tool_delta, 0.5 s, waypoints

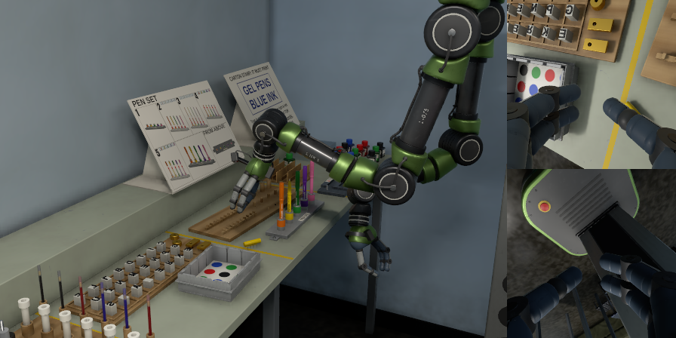R 372 810 1575, 47 87 -16, 77 -32 56, 17, tips 0 -18 145, 12 16 147, -12 16 147. L -39 570 1476, -44 85 -28, 27 43 86, 21, tips 0 20 145, 12 -18 147, -12 -19 147. Base. Camera 1545, 0 30 95, 100 0 0

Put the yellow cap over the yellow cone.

R500500500500500500501i500500500m500500499 L477534500476441402499t500499500i500500499m500501500 B500500500
